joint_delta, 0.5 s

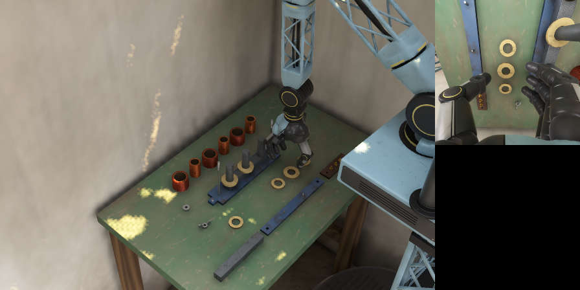R joints -8 48 -1 136 -5 -4 8, 469 52 900, 0 0 -100, 100 7 0, 74, tips 0 -47 176, 30 44 178, 0 51 179, -30 44 178. Torso joints 699. Camera -344 1143 2269, 52 -49 -70, -69 -72 -1

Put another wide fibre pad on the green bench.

R419449506409542644544499t500498500i500503500m500497499r500502500
